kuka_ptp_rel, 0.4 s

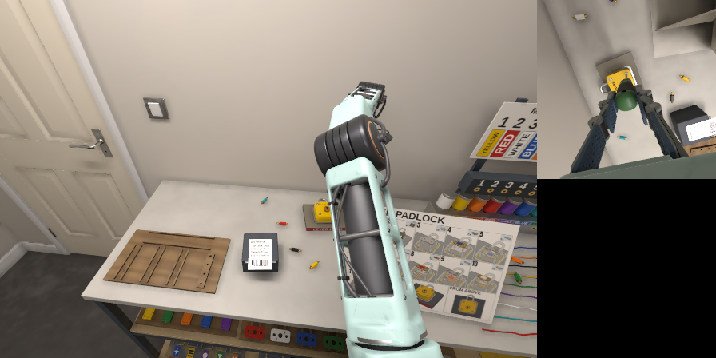R joints -14 60 -46 51 40 81 68, 686 -36 250, 0 2 -100, -100 -3 0, 31. Torso joints 447. Base. Camera 4 146 774, 77 10 -63, 13 -99 0

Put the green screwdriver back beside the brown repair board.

PTP_REL {A1 0.61, A2 -1.42, A3 0.09, A4 -2.61, A5 -1.41, A6 3.12, A7 -1.26}
GRIP(0.0)
